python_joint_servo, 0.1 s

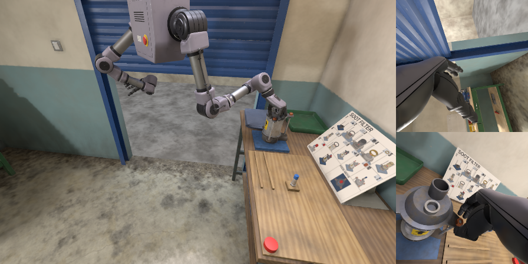R joints 4 10 102 -24 -86 59, 462 -421 1070, 3 -4 -100, 50 -87 5, 29, tips 15 24 124, 22 67 125, 5 68 125, -11 41 63, -27 38 58. L joints -57 12 115 -43 -111 73, -87 464 1054, -83 26 -49, -21 -96 -16, 96, tips 15 12 123, 26 -105 124, 5 -106 125, -16 -106 122, -40 -102 103. Torso joints 682. Base. Camera -399 -910 1543, 48 69 -54, 83 -56 1
right.servo_j([0.073, 0.178, 1.779, -0.420, -1.495, 1.027])
right.gripper.move(0.029)
right.move_thumb(0.015, 0.024, 0.124)
right.move_index(0.022, 0.067, 0.125)
right.move_middle(0.005, 0.068, 0.125)
right.move_ring(-0.011, 0.041, 0.063)
right.move_little(-0.027, 0.038, 0.058)
left.servo_j([-1.003, 0.218, 2.004, -0.753, -1.939, 1.275])
left.gripper.move(0.096)
left.move_thumb(0.015, 0.012, 0.123)
left.move_index(0.026, -0.105, 0.124)
left.move_middle(0.005, -0.106, 0.125)
left.move_ring(-0.016, -0.106, 0.122)
left.move_little(-0.040, -0.102, 0.103)
torso.move(0.682)
base.move(0.000, 0.000, 0.000)

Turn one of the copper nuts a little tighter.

right.gripper.move(0.027)
right.move_thumb(0.015, 0.026, 0.125)
right.move_ring(-0.011, 0.040, 0.066)
right.move_little(-0.027, 0.038, 0.059)
